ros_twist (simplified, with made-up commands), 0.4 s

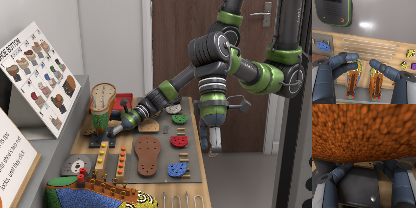R 634 -15 25, 97 8 -22, 13 -97 19, 52, tips 0 -34 146, 12 34 147, -12 35 147. L 301 488 213, 0 0 -100, -3 100 0, 22, tips 0 20 130, 12 -19 131, -12 -19 131. Base. Camera 424 1307 710, 0 -91 -41, -100 0 -1

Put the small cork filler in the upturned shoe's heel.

right_twist: {linear: {x: -0.001, y: -0.001, z: 0.000}, angular: {x: 0.01, y: 0.01, z: -0.01}}
right_gripper: {position: 0.047}
right_thumb: {thumb_x: 0.000, thumb_y: 0.016, thumb_z: -0.001}
right_index: {index_x: 0.000, index_y: -0.015, index_z: 0.000}
right_middle: {middle_x: 0.000, middle_y: -0.013, middle_z: 0.000}
left_twist: {linear: {x: 0.000, y: 0.000, z: 0.000}, angular: {x: 0.00, y: 0.00, z: 0.00}}
left_gripper: {position: 0.022}
left_thumb: {thumb_x: 0.000, thumb_y: 0.000, thumb_z: 0.000}
left_index: {index_x: 0.000, index_y: 0.000, index_z: 0.000}
left_middle: {middle_x: 0.000, middle_y: 0.000, middle_z: 0.000}
cmd_vel: {linear: {x: 0.000, y: 0.000}, angular: {z: 0.000}}
